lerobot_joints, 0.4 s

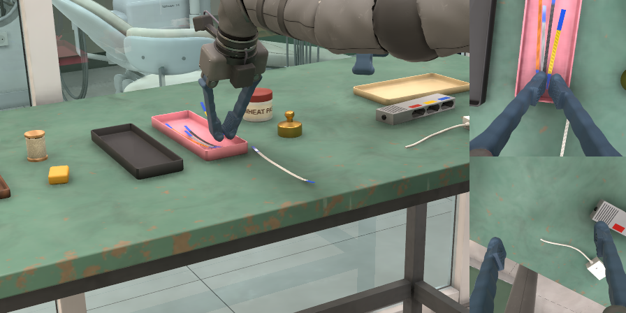R joints 91 40 -85 98 131 -117 92, 543 -188 144, 0 0 -100, 9 -100 0, 124. L joints 75 -6 -63 33 84 -83 19, 755 -47 40, 29 -23 -93, -63 -78 0, 4. Camera 205 1074 429, 40 -85 -33, -91 -42 -4
{"right_j1.pos": 90.7, "right_j2.pos": 39.9, "right_j3.pos": -85.0, "right_j4.pos": 97.9, "right_j5.pos": 130.5, "right_j6.pos": -117.1, "right_j7.pos": 92.4, "right_grip.pos": 100, "left_j1.pos": 75.0, "left_j2.pos": -5.7, "left_j3.pos": -62.8, "left_j4.pos": 32.9, "left_j5.pos": 83.8, "left_j6.pos": -83.3, "left_j7.pos": 19.1, "left_grip.pos": 3}

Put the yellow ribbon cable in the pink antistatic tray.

{"right_j1.pos": 90.7, "right_j2.pos": 39.9, "right_j3.pos": -85.0, "right_j4.pos": 97.9, "right_j5.pos": 130.5, "right_j6.pos": -117.1, "right_j7.pos": 92.4, "right_grip.pos": 100, "left_j1.pos": 74.3, "left_j2.pos": -6.1, "left_j3.pos": -63.0, "left_j4.pos": 31.8, "left_j5.pos": 82.8, "left_j6.pos": -81.8, "left_j7.pos": 18.7, "left_grip.pos": 10}
